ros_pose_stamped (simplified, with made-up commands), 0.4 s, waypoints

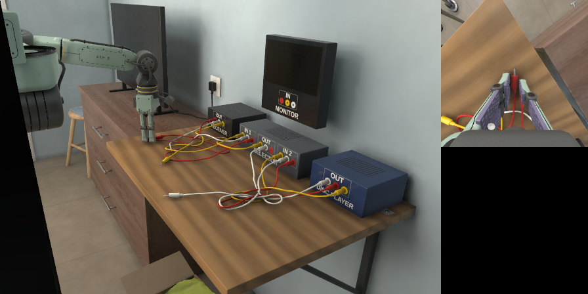R 604 297 23, 0 0 -100, 66 75 0, 18. Base. Camera 148 -783 458, 53 76 -38, 83 -56 2
pose: {position: {x: 0.6038, y: 0.2967, z: 0.0227}, orientation: {x: -0.352, y: -0.936, z: -0.001, w: 0.002}}
gripper: {position: 0.0176}
base: {forward: 0.0000, left: 0.0000, turn_left: 0.000}

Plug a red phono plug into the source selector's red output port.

pose: {position: {x: 0.6237, y: 0.2783, z: 0.0207}, orientation: {x: -0.353, y: -0.936, z: 0.000, w: 0.002}}
gripper: {position: 0.0177}
base: {forward: 0.0001, left: 0.0000, turn_left: 0.000}
